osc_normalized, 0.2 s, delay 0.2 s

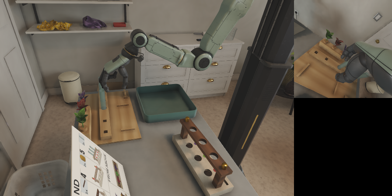R 656 187 192, -1 0 -100, 95 30 -1, 64, tips 19 15 148, 31 97 150, 8 98 150, -13 49 80. Base. Camera 459 975 671, 4 -83 -56, -100 -7 3

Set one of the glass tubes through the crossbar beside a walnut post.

[0.170, -0.061, -0.055, 0.000, 0.000, 0.000, -0.11, 0.000, 0.000, 0.000, 0.000, 0.000, 0.000, 0.000, 0.000, 0.000, 0.000, 0.000, 0.000, 0.000, 0.000, 0.000]
